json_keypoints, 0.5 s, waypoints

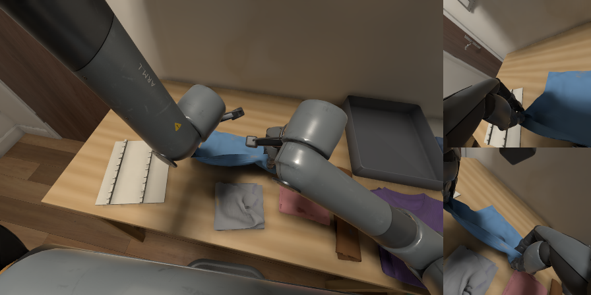R 401 -76 138, -19 2 -98, 98 5 -19, 0, tips 15 41 124, 24 54 125, 6 52 127, -13 48 121. L 416 141 135, -13 2 -99, -73 -68 9, 0, tips 17 -38 124, 24 -51 125, 6 -48 125, -13 -48 121. Base. Head 8 55. Camera 121 8 580, 57 8 -82, 14 -99 0
{"right": {"points": [423.5, -78.3, 255.5, 390.9, -76.3, 139.7, 410.5, -75.2, 135.9], "thumb": [15.4, 41.3, 124.2], "index": [24.1, 53.7, 125.4], "middle": [5.6, 52.0, 126.6], "ring": [-12.6, 47.7, 121.3]}, "left": {"points": [432.2, 138.2, 254.3, 408.8, 133.7, 136.2, 423.4, 147.3, 134.5], "thumb": [16.9, -37.7, 124.2], "index": [23.8, -50.7, 125.0], "middle": [5.6, -47.8, 124.6], "ring": [-12.6, -47.7, 121.2]}, "base": [0.0, 0.0, 0.000], "head": [0.139, 0.961]}

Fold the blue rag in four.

{"right": {"points": [418.6, -75.6, 251.2, 384.4, -74.3, 135.7, 404.0, -73.3, 131.7], "thumb": [18.3, 58.9, 117.9], "index": [22.9, 43.6, 121.6], "middle": [5.6, 43.1, 122.0], "ring": [-12.2, 47.7, 121.3]}, "left": {"points": [432.2, 140.2, 255.6, 409.4, 136.5, 137.4, 423.9, 150.1, 135.9], "thumb": [18.7, -55.3, 117.6], "index": [22.7, -40.6, 121.3], "middle": [5.6, -43.0, 122.2], "ring": [-12.2, -47.7, 121.3]}}
